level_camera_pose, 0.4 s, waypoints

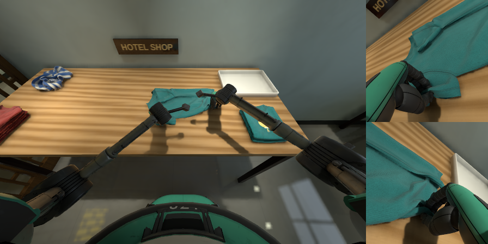R 166 507 482, 0 100 3, 13 -3 99, 0, tips 17 45 121, 20 59 125, 4 56 124, -13 53 122, -27 55 109. L -101 507 382, -1 100 4, 35 4 -94, 0, tips 16 -43 122, 20 -56 125, 4 -55 124, -13 -53 122, -28 -55 109. Base. Head 0 48. Camera 1323, 0 80 60, 100 0 0
R542627371500600503513497599000t500500500i500500500m500500500r500500500l500500500 L475627346499600504535504406000t500500500i500500500m500500500r500500500l500500500 B500500500 E500500

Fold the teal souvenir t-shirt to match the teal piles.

R547623363500600504513496599000t502521490i500482493m501493497r500499500l500499500 L472623340498600505524506403000t503477489i500516493m501507497r500501500l500502500
